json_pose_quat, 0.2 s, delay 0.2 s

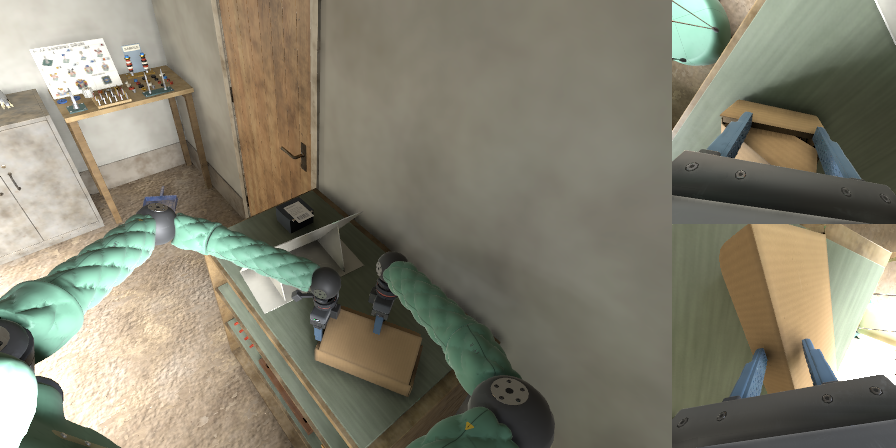R 824 12 154, -19 -9 -98, -90 -38 21, 47. L 730 148 92, 0 -1 -100, 92 39 0, 79. Base. Camera 257 -316 1135, 54 50 -68, 71 -71 4
{"right": {"position": [0.824, 0.012, 0.154], "rotation": [0.090, 0.830, -0.547, -0.056], "gripper": 0.047}, "left": {"position": [0.730, 0.148, 0.092], "rotation": [0.004, 0.552, 0.834, -0.003], "gripper": 0.079}, "base": [0.000, 0.000, 0.000]}

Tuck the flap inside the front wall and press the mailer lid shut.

{"right": {"position": [0.813, 0.007, 0.129], "rotation": [0.108, 0.828, -0.546, -0.069], "gripper": 0.046}, "left": {"position": [0.728, 0.148, 0.082], "rotation": [-0.001, 0.552, 0.834, -0.001], "gripper": 0.080}}
